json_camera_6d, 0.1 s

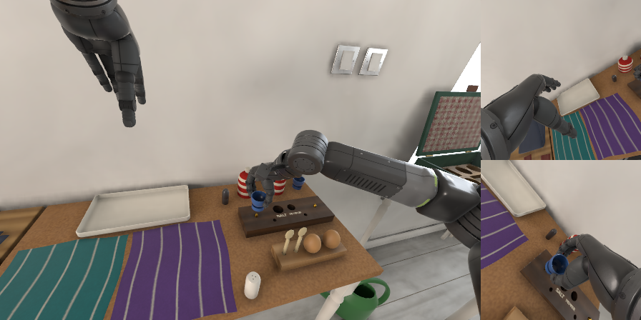R 54 108 554, -6 86 51, -56 -45 69, 40, tips 15 18 124, 24 73 125, 6 74 125, -10 43 56, -22 42 50. L -172 -86 309, -7 86 51, 32 50 -80, 96, tips 15 12 123, 21 -106 124, 4 -106 125, -13 -107 122, -28 -104 102. Base. Head -19 19. Camera 479, 7 -86 -51
{"right": {"position": [0.054, 0.108, 0.554], "rotation": [-0.826, 0.242, -0.510, -0.561, -0.454, 0.692], "gripper": 0.040, "thumb": [0.015, 0.018, 0.124], "index": [0.024, 0.073, 0.125], "middle": [0.006, 0.074, 0.125], "ring": [-0.010, 0.043, 0.056], "little": [-0.022, 0.042, 0.050]}, "left": {"position": [-0.172, -0.086, 0.309], "rotation": [0.944, -0.109, 0.312, 0.323, 0.503, -0.802], "gripper": 0.096, "thumb": [0.015, 0.012, 0.123], "index": [0.021, -0.106, 0.124], "middle": [0.004, -0.106, 0.125], "ring": [-0.013, -0.107, 0.122], "little": [-0.028, -0.104, 0.102]}, "base": [0.000, 0.000, 0.000], "head": [-0.336, 0.340]}

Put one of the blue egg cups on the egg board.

{"right": {"position": [0.052, 0.127, 0.564], "rotation": [-0.830, 0.231, -0.508, -0.553, -0.460, 0.695], "gripper": 0.025, "thumb": [0.015, 0.033, 0.121], "index": [0.023, 0.066, 0.124], "middle": [0.006, 0.067, 0.123], "ring": [-0.010, 0.043, 0.056], "little": [-0.021, 0.041, 0.051]}, "left": {"position": [-0.172, -0.086, 0.309], "rotation": [0.944, -0.109, 0.312, 0.323, 0.503, -0.801], "gripper": 0.096, "thumb": [0.015, 0.012, 0.123], "index": [0.021, -0.106, 0.124], "middle": [0.004, -0.106, 0.125], "ring": [-0.013, -0.107, 0.122], "little": [-0.028, -0.104, 0.102]}, "base": [0.000, 0.000, 0.000], "head": [-0.336, 0.340]}
